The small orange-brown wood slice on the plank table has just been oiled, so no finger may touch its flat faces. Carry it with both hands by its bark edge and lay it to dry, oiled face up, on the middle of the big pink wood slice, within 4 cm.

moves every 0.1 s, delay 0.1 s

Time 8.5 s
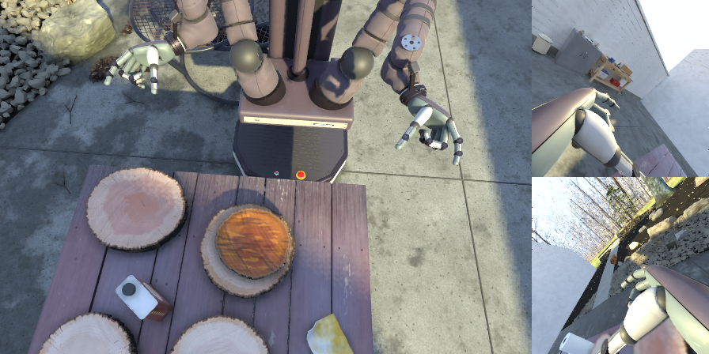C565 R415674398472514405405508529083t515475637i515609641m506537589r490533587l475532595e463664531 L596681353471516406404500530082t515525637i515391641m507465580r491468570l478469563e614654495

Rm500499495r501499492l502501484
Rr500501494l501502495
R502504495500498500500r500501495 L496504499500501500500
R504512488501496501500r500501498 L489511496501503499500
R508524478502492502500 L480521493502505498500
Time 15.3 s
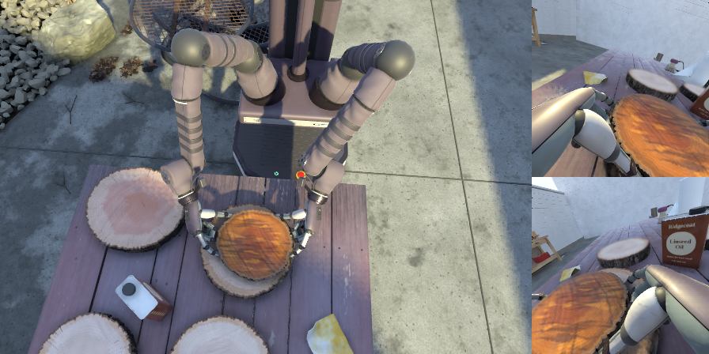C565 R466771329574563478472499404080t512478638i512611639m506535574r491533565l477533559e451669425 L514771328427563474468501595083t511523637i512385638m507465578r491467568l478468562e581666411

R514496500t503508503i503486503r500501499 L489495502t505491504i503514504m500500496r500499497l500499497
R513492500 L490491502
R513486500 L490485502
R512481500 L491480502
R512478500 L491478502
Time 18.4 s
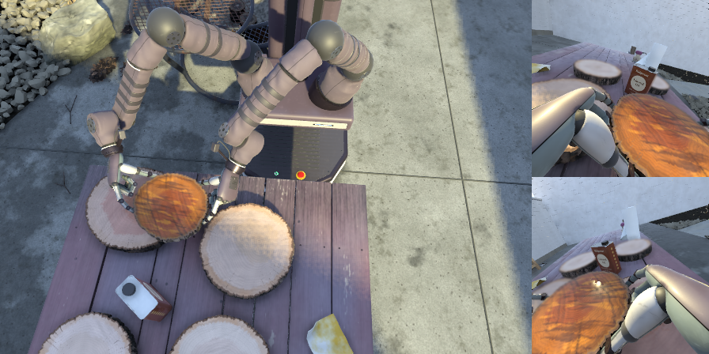C565 R400759361570564467458499409081t509480638i509614637m506536572r491534564l477533557e432669442 L445760353425564486482501598082t506521638i510384638m507464572r491466564l478467557e537667429

R450508513499501499500 L431505513499506502500
R455510510499501499500 L436506510
R463512505 L444508507500504502500
R470513501499500499500 L452509505500504502500
R479513497 L461509502
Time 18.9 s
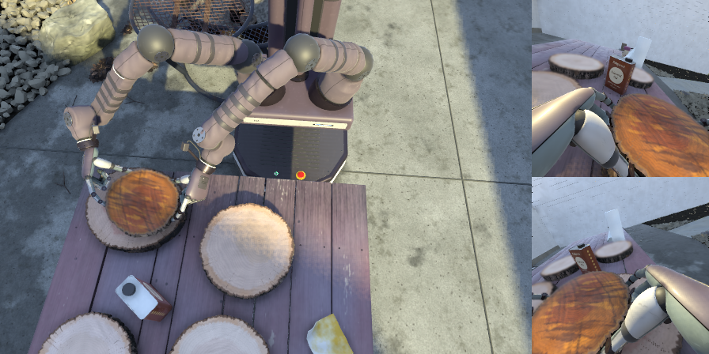C565 R377762367568564463453500412080t509480639i509615637m506536572r491534564l477533557e423680439 L421763356424564489487501599082t506521638i509384638m507464572r491466564l478467557e524678428

R486513495 L469509502
R495513495 L478509502
R502513496 L485509504
R507511497 L490508505
R509508497 L492505505
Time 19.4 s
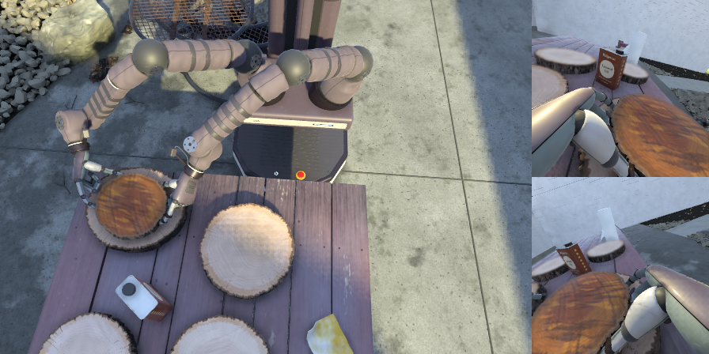C565 R368768366568563463452500412080t509480639i509615637m506536572r491534564l477533557e418689436 L412769355424564491489500599082t506521638i510384638m507464572r491466564l478467557e519687424

R509505497
hold
hold
hold
R503501499t502503501i503492503 L499499505t504496502i503507503
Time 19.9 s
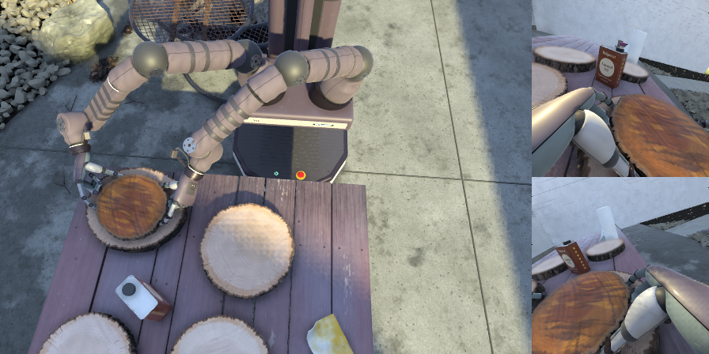C565 R367770366568563463452500412081t511480639i509615637m506536572r491534564l477533557e417690436 L412771355423564491489501599083t507522638i510384638m507464572r491466564l478467557e518688424

R497501501t499500500i499500500 L505499504t499500500i499500500
R492501503t500498499i500502500 L510499503t500501500i500501500
R488500505t500497499 L514499501i500502500e499493509
R486498507i500501500 L517499500e500491509
R485496508t501497499i502497501m500500503r500499502l500499502 L519497500t503502500i502502502m500500503r500501502l500501502e502489508
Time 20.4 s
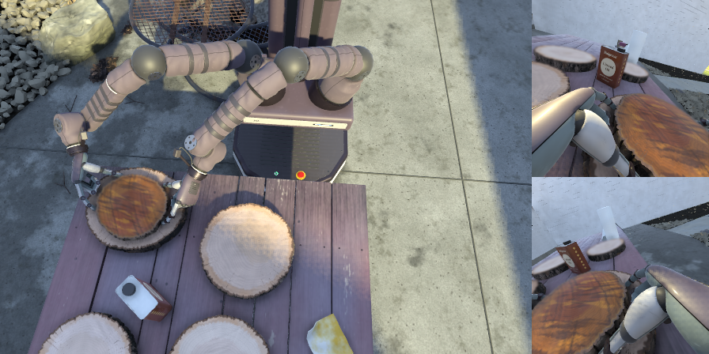C565 R366771367569563464454499411084t511478638i508617637m506536572r491534564l477533557e415693436 L414771356423563492490501599083t508522638i510384638m507464572r491466564l478467557e518686426

R485492509t502498499i504495502m500499505r500499504l500499503 L520492501t505502500i503504502m500501505r500501504l500501504
R484486510t503499500i505495503m500499506r500499505l500499504 L522486502t505502500i503505502m500501506r500501505l500501504
R487477512t503500500i504496502 L522477503t504501500i503504501r500500504l500500503
R492468512499500499500m500500502r500500502l500500502 L523468505500500501500i502502501m500500502
R501460515m500500501r500500501 L524461509500500502500m500500501
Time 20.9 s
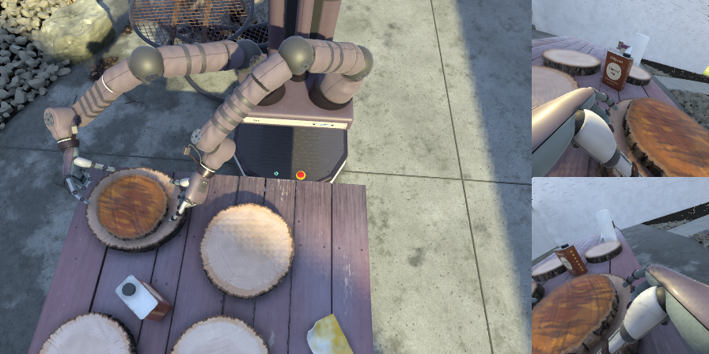C565 R359766370569563464454499411083t514475637i514611640m506535579r491532569l477532562e413696437 L422766356422563492490501599082t514524637i514390640m507465579r491468569l478468562e521680429

R510455518499500498500 L526457514t501500500
R522456521499500498500 L528458519499500502500
R529460523 L529461521
R532468522 L527469522
R529477520 L523477520
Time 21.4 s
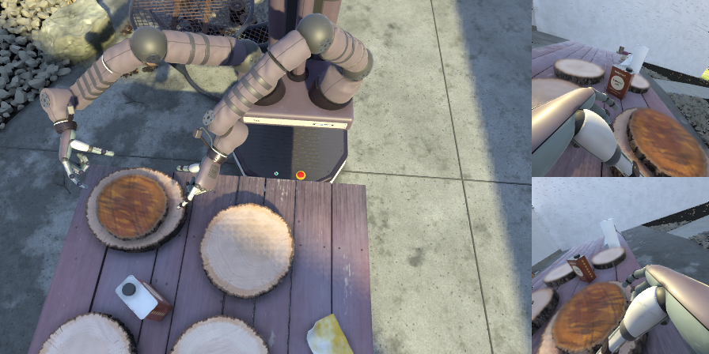C565 R365750378570561463453499411082t515475637i514610640m506535579r491532570l477532562e417683443 L433750362421561491490501599082t515524637i515390640m507465579r491467569l478468562e533666434

R520486514 L516487513
hold
R505497503
hold
hold
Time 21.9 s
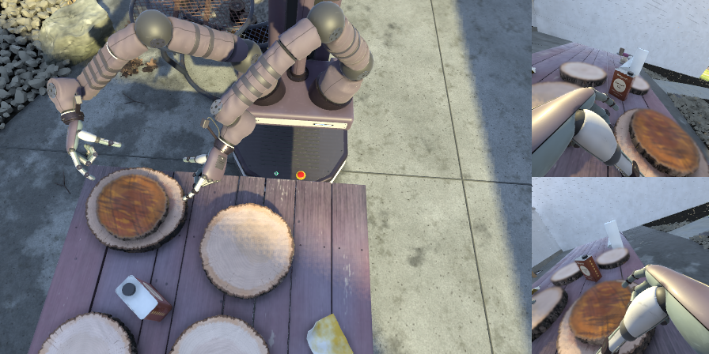C565 R371746382570560463454499411082t515475637i514610640m506535579r491532570l477532562e423674448 L437746366421561491490501599082t515524637i515390640m507465579r491467569l478468562e539660438

hold
L501499501
hold
hold
hold
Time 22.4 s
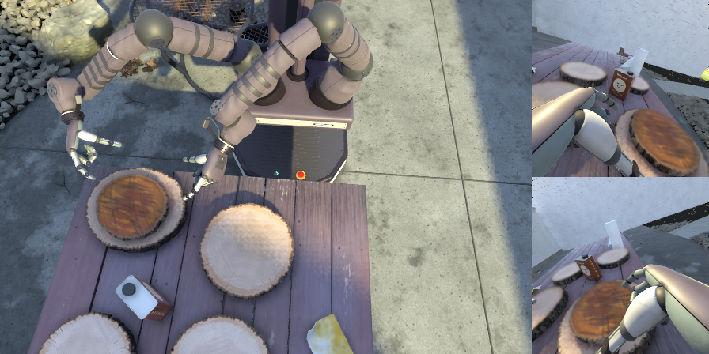C565 R371746382570560463454499411082t515475637i514610640m506535579r491532570l477532562e423674448 L437746366421561491490501599082t515524637i515390640m507465579r491467569l478468562e539660438

hold
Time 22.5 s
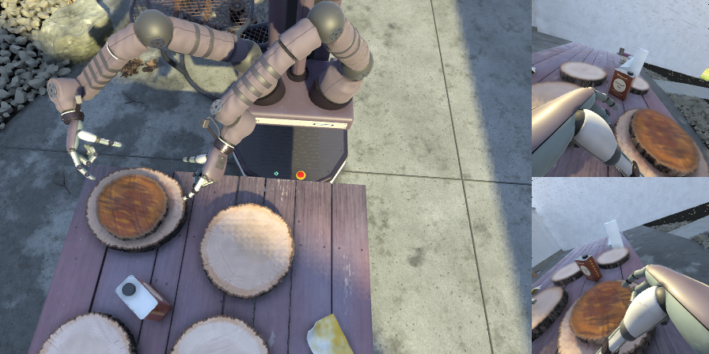C565 R371746382570560463454499411082t515475637i514610640m506535579r491532570l477532562e423674448 L437746366421561491490501599082t515524637i515390640m507465579r491467569l478468562e539660438

L501499501
hold
hold
hold
hold
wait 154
done
